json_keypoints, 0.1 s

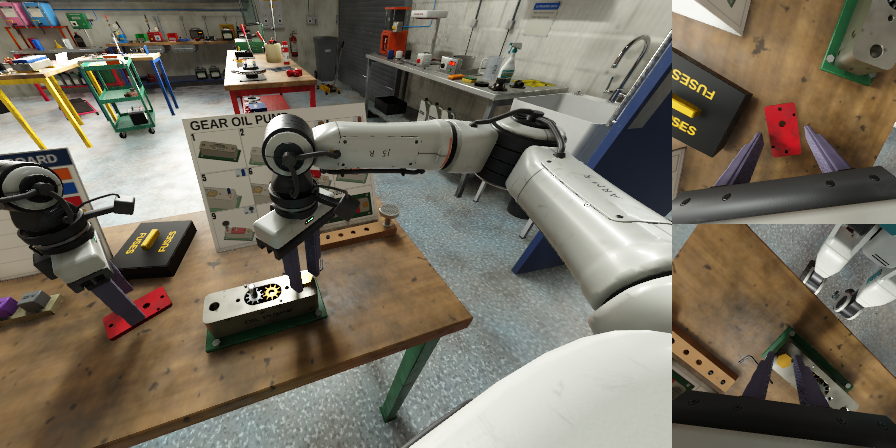R 435 -128 81, 0 0 -100, -41 91 0, 36. L 568 185 41, 0 0 -100, -96 -29 0, 76. Base. Camera 145 -40 465, 67 -36 -65, -47 -88 0
{"right": {"points": [435.2, -128.3, 200.5, 446.7, -153.2, 80.4, 423.5, -102.3, 80.7]}, "left": {"points": [568.6, 185.1, 160.7, 522.4, 171.2, 40.8, 614.2, 198.6, 40.6]}, "base": [0.0, 0.0, 0.000]}

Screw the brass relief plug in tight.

{"right": {"points": [435.2, -128.4, 200.4, 440.0, -138.8, 80.4, 430.1, -116.9, 80.5]}}
